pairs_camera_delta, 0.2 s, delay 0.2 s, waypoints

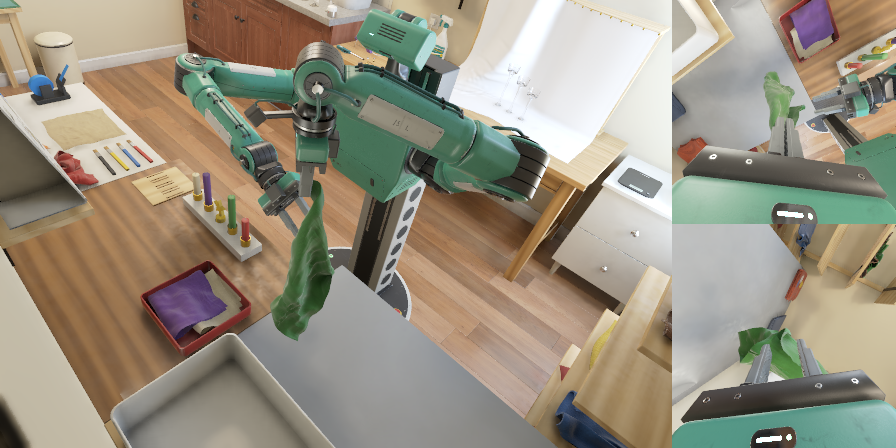R -73 7 954, 55 80 -23, 74 -60 -31, 38. L -55 -64 732, -15 72 67, -8 -69 72, 2. Base. Camera 1727, 14 -73 -67

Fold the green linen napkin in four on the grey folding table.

R: position x=+14 y=+23 z=-8 rotation rx=-0.6 ry=-0.5 rz=+0.4 grip=-9 | L: position x=+0 y=+0 z=+0 rotation rx=+0.0 ry=+0.1 rz=+0.0 grip=-2 | base forward=+0 left=+0 turn_left=+0.0
